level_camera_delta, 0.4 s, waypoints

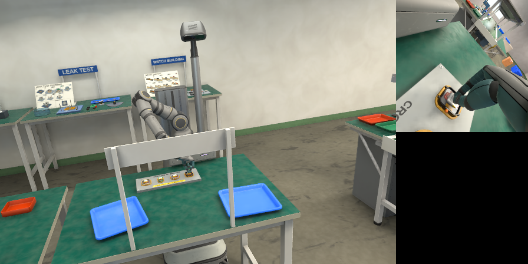R -112 739 1427, 0 100 -1, 97 0 23, 0, tips 12 36 104, 14 45 106, 6 37 54. Base. Camera 777, -3 34 94, 100 9 0

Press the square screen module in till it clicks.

R499512500500500500500t502505498i502491497m500500499 B500500500
